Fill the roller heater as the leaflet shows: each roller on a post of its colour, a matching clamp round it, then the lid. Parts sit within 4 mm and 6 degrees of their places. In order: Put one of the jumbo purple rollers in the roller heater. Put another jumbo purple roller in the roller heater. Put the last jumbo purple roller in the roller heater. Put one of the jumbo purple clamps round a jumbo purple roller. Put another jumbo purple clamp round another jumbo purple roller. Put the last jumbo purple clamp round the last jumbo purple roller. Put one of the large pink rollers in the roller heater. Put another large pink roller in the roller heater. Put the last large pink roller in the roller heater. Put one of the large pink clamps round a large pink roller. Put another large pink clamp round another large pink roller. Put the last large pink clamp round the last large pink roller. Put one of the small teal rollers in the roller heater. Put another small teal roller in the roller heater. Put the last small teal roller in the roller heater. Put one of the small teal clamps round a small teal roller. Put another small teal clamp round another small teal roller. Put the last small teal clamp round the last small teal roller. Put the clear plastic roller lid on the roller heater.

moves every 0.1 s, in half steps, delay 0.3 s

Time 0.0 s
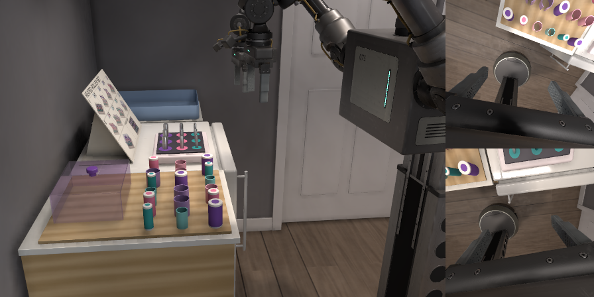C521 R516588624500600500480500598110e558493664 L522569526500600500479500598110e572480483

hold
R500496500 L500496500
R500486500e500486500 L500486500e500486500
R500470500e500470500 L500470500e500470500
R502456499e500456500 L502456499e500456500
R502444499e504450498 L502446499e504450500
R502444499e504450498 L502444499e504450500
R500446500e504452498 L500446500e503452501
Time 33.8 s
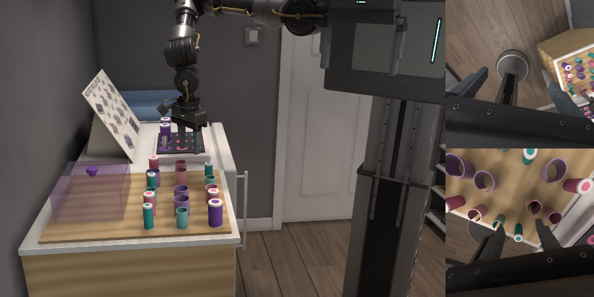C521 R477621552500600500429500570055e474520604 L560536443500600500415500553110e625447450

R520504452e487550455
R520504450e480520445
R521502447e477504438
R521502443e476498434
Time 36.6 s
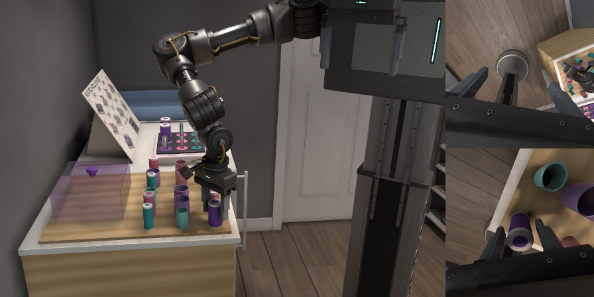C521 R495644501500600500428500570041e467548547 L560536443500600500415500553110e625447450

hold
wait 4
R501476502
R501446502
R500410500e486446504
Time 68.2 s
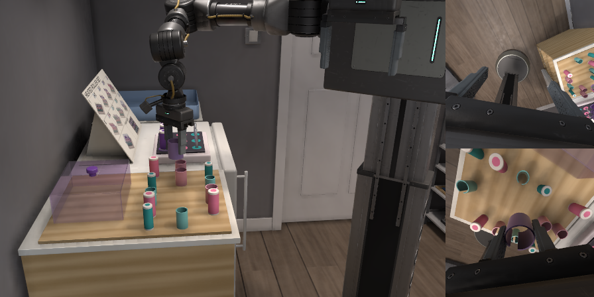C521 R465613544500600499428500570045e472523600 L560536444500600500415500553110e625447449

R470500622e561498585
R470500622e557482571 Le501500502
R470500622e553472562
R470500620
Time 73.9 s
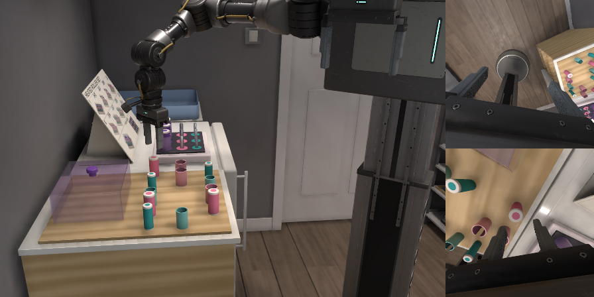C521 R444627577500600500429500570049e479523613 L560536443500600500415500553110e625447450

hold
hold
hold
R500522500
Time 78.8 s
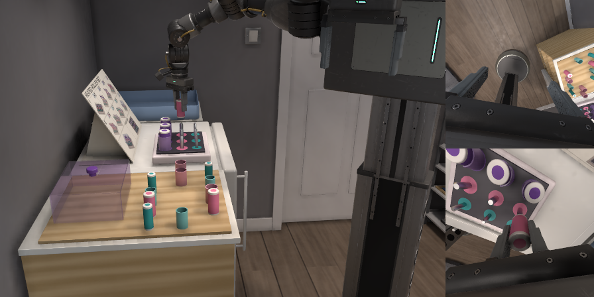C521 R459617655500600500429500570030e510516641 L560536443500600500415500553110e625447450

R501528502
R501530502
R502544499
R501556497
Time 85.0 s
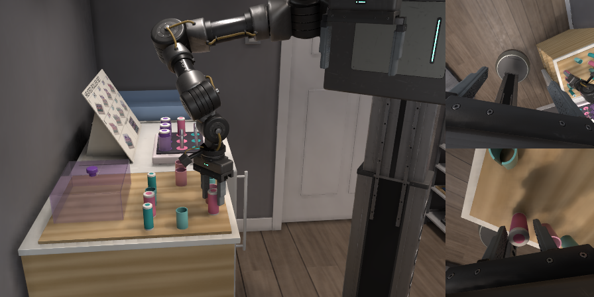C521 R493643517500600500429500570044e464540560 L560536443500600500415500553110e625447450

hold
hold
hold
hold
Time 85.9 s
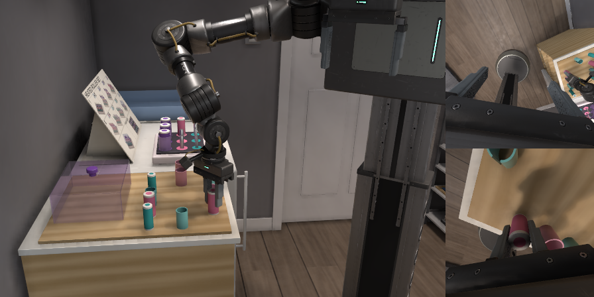C521 R493640517500600499429500570030e464538561 L560536443500600500415500553110e625447450

R493386525e498432540
R484412557e504442575
R474444590
R469472614
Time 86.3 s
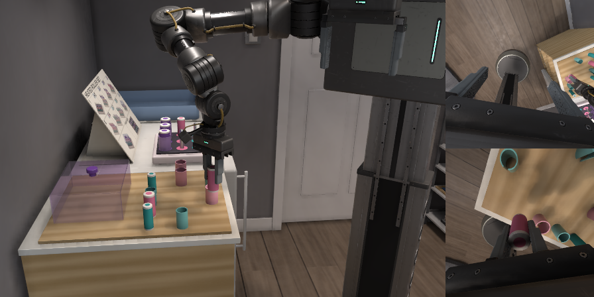C521 R493621518500600499428501570030e463526567 L560536443500600500415500553110e625447450

R468490621
R468498621
R468500617
R468500617e577502632
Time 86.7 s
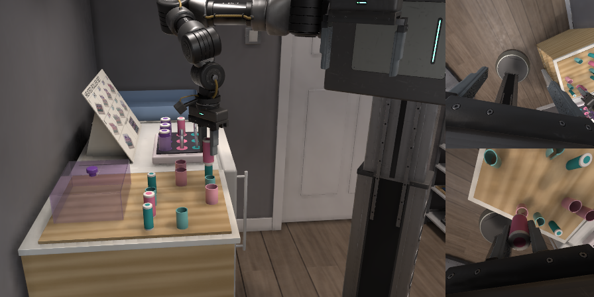C521 R487610539500600499429501570030e469523593 L560536443500600500415500553110e625447450

R468500617e582488617
R467500619e583466601 Le500500500
R465500620e580450583
R465500620e577446571
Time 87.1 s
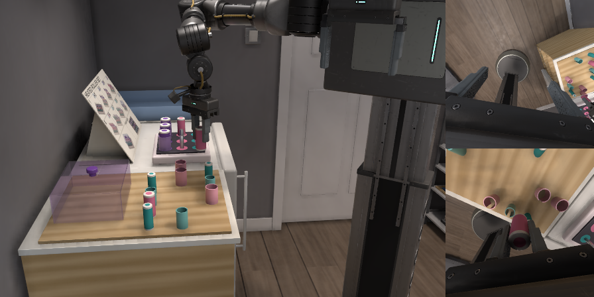C521 R482611559501600499429501570030e484523619 L560536443500600500415500553110e625447450

R466498617
R466498617
R466500617
R467500619
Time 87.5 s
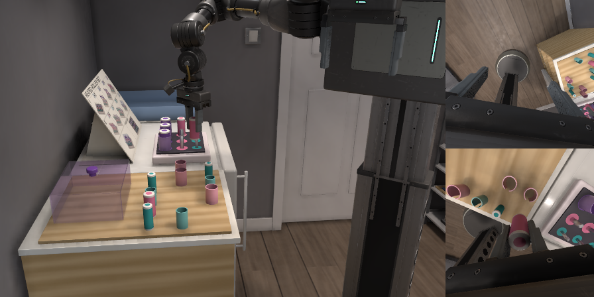C521 R476611583501600500429501570030e500514634 L560536443500600500415500553110e625447450

R467500619
R466500617e535492520
R468500617e526500515
R468506612e511498506
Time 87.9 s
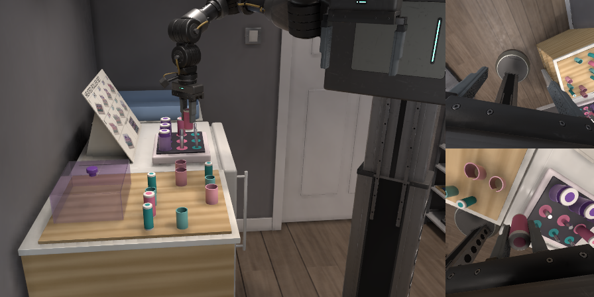C521 R469611607500600499429501570030e511510641 L560536443500600500415500553110e625447450

R471514602e500500500
R479526572e489512496
R489532540e493520499
R496526515
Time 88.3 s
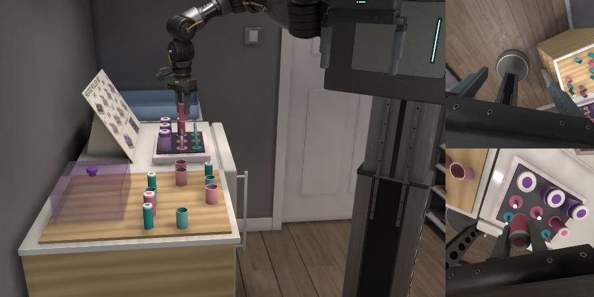C521 R463611630500600499429501570030e513510642 L560536443500600500415500553110e625447450

R499510503
hold
hold
hold
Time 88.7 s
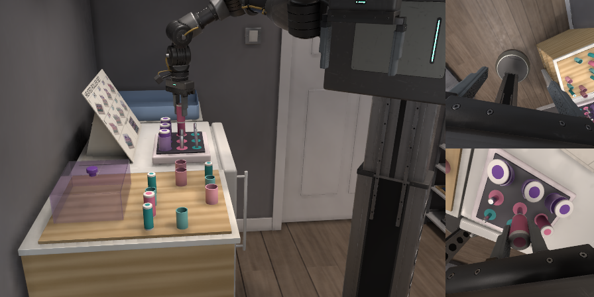C521 R461617638500600500429501570030e512513642 L560536443500600500415500553110e625447450

hold
R499514498
R501526497
R501532497
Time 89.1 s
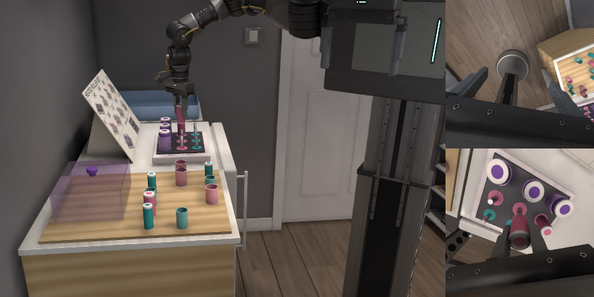C521 R461617637500600500429500570030e512513642 L560536443500600500415500553110e625447450

R502528499
R500526500
R503530501
R502544499
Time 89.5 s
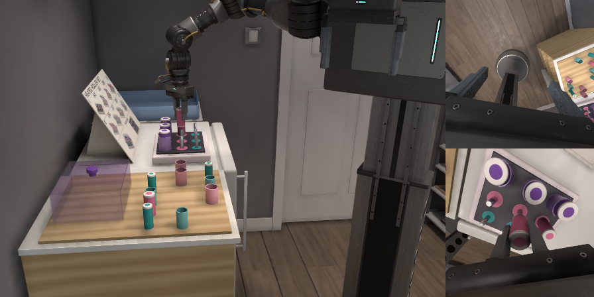C521 R461621637500600500429500570030e511516641 L560536443500600500415500553110e625447450

R499556498
R500552500
R500536500
R502518499
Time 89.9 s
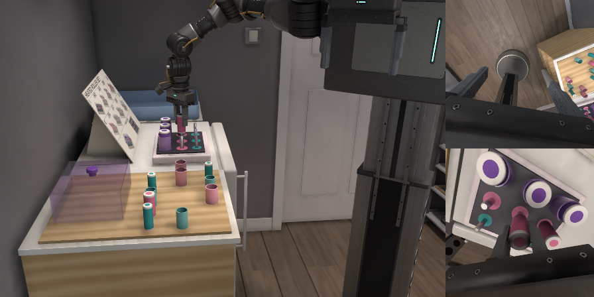C521 R461631637500600500429500570030e508521640 L560536443500600500415500553110e625447450

hold
hold
hold
hold
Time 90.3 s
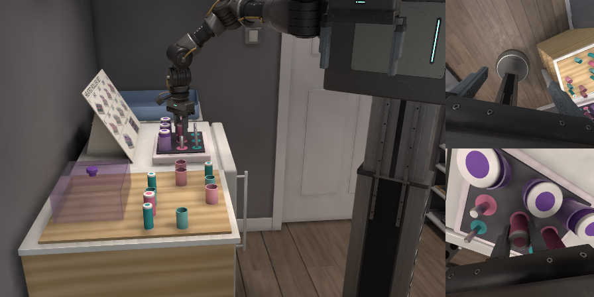C521 R461635637500600500429500570030e507524639 L560536443500600500415500553110e625447450

R500502500500500500518
hold
hold
hold
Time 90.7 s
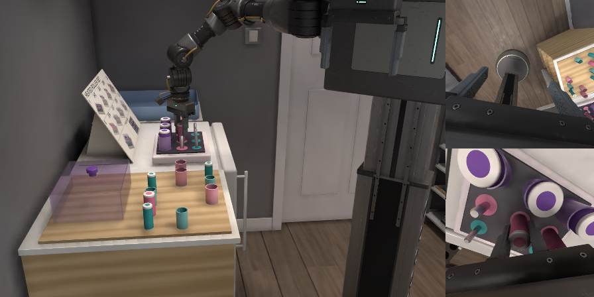C521 R461635637500600500429500570030e507524639 L560536443500600500415500553110e625447450

hold
hold
R502472499
R501444497
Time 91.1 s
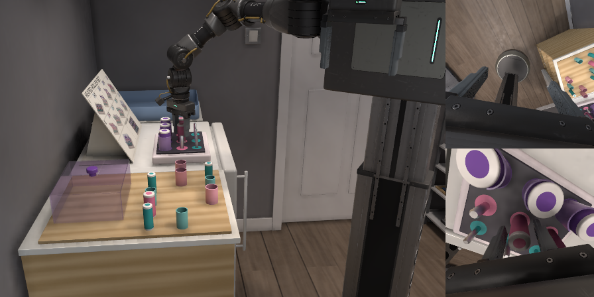C521 R461636637500600500429500570048e507524639 L560536443500600500415500553110e625447450

R499418483
R498412461
R495432428e502472499
R493466398e482498488
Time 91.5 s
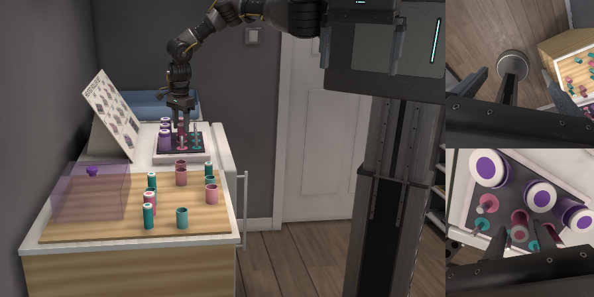C521 R461627636500600500429500570048e509518640 L560536443500600500415500553110e625447450

R489492380
R490502378
R490506378
R490506378
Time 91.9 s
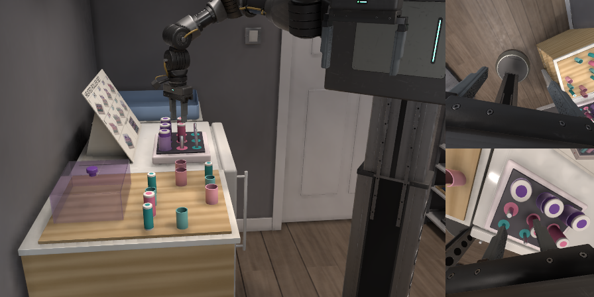C521 R459618619500600500429500570048e507515639 L560536443500600500415500553110e625447450

R493504379
R493504379e437522447
R492504377e438524438
R490506378
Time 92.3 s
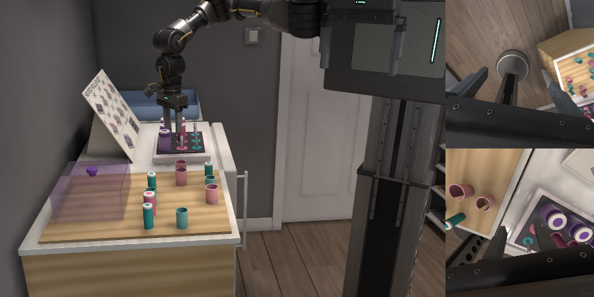C521 R457619595500600500429500570048e495518630 L560536443500600500415500553110e625447450

R491506380
R491506380
R491504380
R491504380
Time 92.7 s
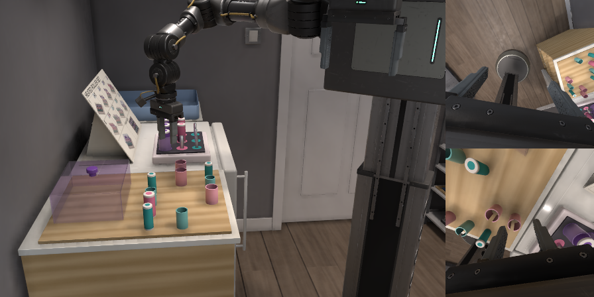C521 R455620568500600500429500570048e482522617 L560536443500600500415500553110e625447450

R491504380
R491506380
R492506377e461508391
R493506379e468508387
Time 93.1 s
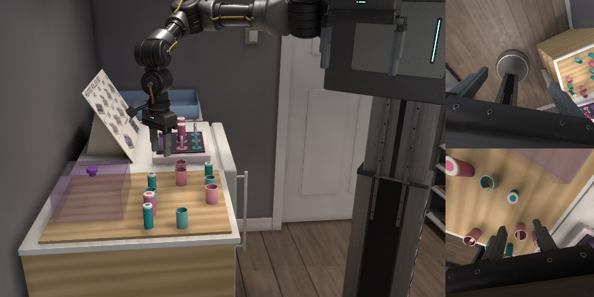C521 R453621547500600500429500570048e471525598 L560536443500600500415500553110e625447450

R492510386
R493520398
R494528426
R498530455
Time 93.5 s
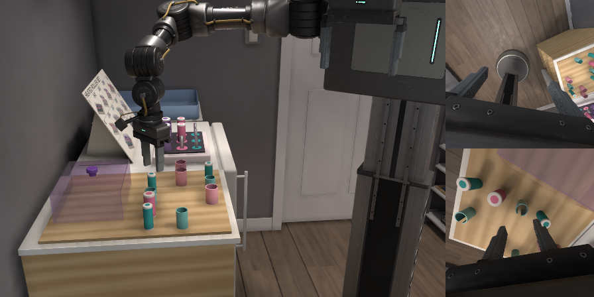C521 R451623523500600500429500570048e464528576 L560536443500600500415500553110e625447450

R499522483
hold
hold
hold
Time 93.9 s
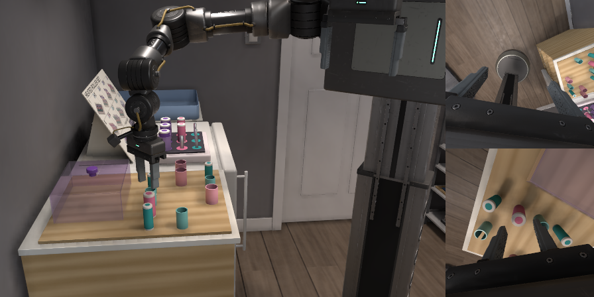C521 R450628512500600500429500570048e463531565 L560536443500600500415500553110e625447450

hold
hold
R499520498
R500544500
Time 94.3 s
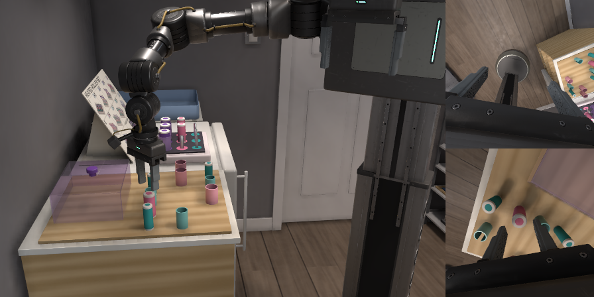C521 R450628513500600500429500570048e463531565 L560536443500600500415500553110e625447450

R502564499
R502568499
R502556499
R500538500500500500460
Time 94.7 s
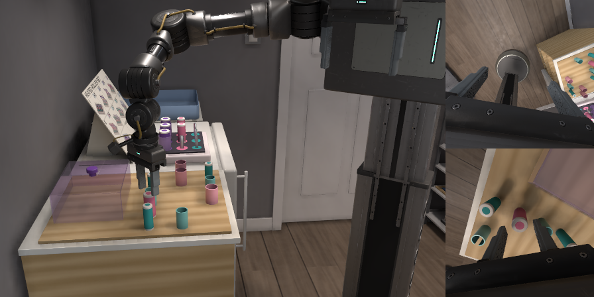C521 R450636513500600500429500570048e464535563 L560536443500600500415500553110e625447450

R500520500500500500460
R500508500498500501460
R503502501498500501460
R501500502500500500470
